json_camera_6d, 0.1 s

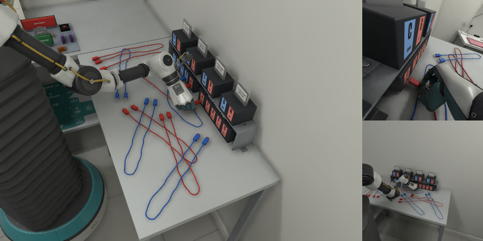R 42 -56 1150, 30 52 80, 41 69 -60, 0, tips 17 38 106, 20 52 108, 6 45 63, -10 43 56, -22 42 51. Base. Camera 825, 6 -66 -75
{"arm": {"position": [0.042, -0.056, 1.150], "rotation": [0.863, -0.504, 0.002, 0.406, 0.692, -0.596], "gripper": 0.000, "thumb": [0.017, 0.038, 0.106], "index": [0.020, 0.052, 0.108], "middle": [0.006, 0.045, 0.063], "ring": [-0.010, 0.043, 0.056], "little": [-0.022, 0.042, 0.051]}, "base": [0.000, 0.000, 0.000]}

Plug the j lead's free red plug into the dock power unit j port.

{"arm": {"position": [0.044, -0.059, 1.147], "rotation": [0.862, -0.506, 0.001, 0.407, 0.692, -0.596], "gripper": 0.000, "thumb": [0.019, 0.047, 0.101], "index": [0.021, 0.044, 0.103], "middle": [0.006, 0.045, 0.063], "ring": [-0.010, 0.043, 0.056], "little": [-0.022, 0.042, 0.051]}, "base": [0.000, 0.000, 0.000]}
